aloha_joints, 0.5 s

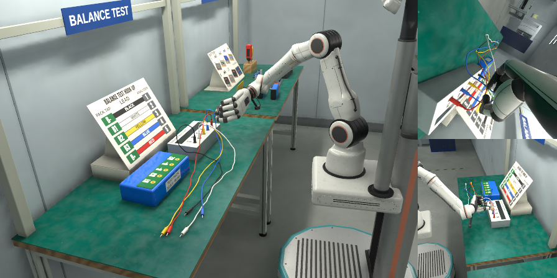R joints 38 18 112 49 93 116, 648 -122 151, 94 21 -26, -26 95 -16, 7, tips 25 46 154, 25 88 157, 9 62 105, -14 57 94, -30 55 84. Torso joints 378. Base. Camera 229 1411 756, 26 -87 -42, -96 -26 -5
[0.660, 0.307, 1.951, 0.856, 1.631, 2.019, 0.05, 0.025, 0.046, 0.154, 0.025, 0.088, 0.157, 0.009, 0.062, 0.105, -0.014, 0.057, 0.094, -0.030, 0.055, 0.084, 0.378, 0.000, 0.000, 0.000]

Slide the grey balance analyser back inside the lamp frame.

[0.440, 0.312, 1.866, 0.592, 1.567, 1.906, 0.05, 0.025, 0.047, 0.154, 0.025, 0.087, 0.156, 0.009, 0.062, 0.105, -0.014, 0.057, 0.094, -0.030, 0.055, 0.084, 0.378, 0.000, 0.000, 0.000]
